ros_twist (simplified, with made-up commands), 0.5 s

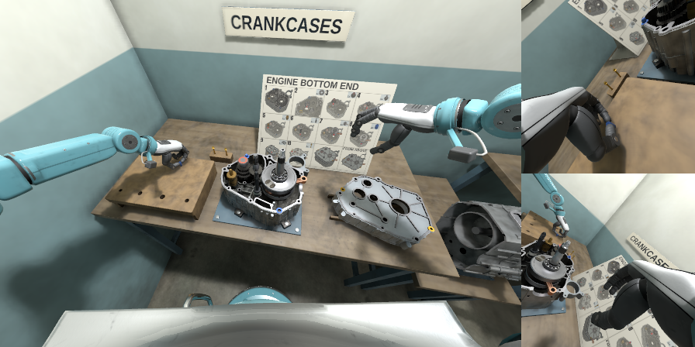R 473 -277 301, 22 19 -96, 74 60 29, 48, tips 15 15 125, 21 78 125, 4 78 126. L 591 300 87, 0 0 -100, -84 54 0, 0, tips 18 -35 106, 19 -55 108, 7 -44 70. Base. Camera 141 -1 601, 61 -1 -79, -2 -100 0

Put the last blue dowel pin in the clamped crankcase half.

right_twist: {linear: {x: 0.000, y: 0.000, z: 0.000}, angular: {x: 0.00, y: 0.00, z: 0.00}}
right_gripper: {position: 0.048}
right_thumb: {thumb_x: 0.000, thumb_y: 0.000, thumb_z: 0.000}
right_index: {index_x: 0.000, index_y: 0.000, index_z: 0.000}
right_middle: {middle_x: 0.000, middle_y: 0.000, middle_z: 0.000}
left_twist: {linear: {x: -0.073, y: -0.077, z: 0.133}, angular: {x: 0.00, y: 0.01, z: -0.02}}
left_gripper: {position: 0.000}
left_thumb: {thumb_x: 0.000, thumb_y: 0.000, thumb_z: 0.000}
left_index: {index_x: 0.000, index_y: 0.003, index_z: 0.000}
left_middle: {middle_x: 0.000, middle_y: 0.000, middle_z: -0.009}
cmd_vel: {linear: {x: 0.000, y: 0.000}, angular: {z: 0.000}}
